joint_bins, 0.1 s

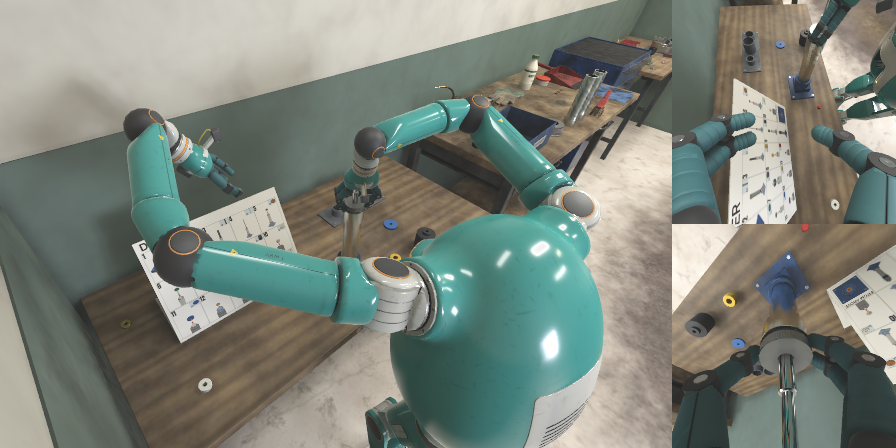R joints 121 29 -79 98 -86 90 -155, 421 61 303, 27 -9 -96, 35 94 1, 49, tips 0 -33 145, 12 32 146, -12 34 146. L joints 91 88 -59 70 -44 96 -162, 495 368 410, 5 -64 -77, -100 -8 1, 57, tips 0 37 136, 12 -37 137, -12 -37 137. Torso joints 464. Base. Camera -243 507 921, 65 -38 -66, -47 -88 5

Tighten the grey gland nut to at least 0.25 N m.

132 122 123 118 135 132 151 69 128 128 128 128 128 128 128 128 128 128 128 128 128 128 128 128 116 128 128 128 128 128 128 128 128 128 128 128 128 128
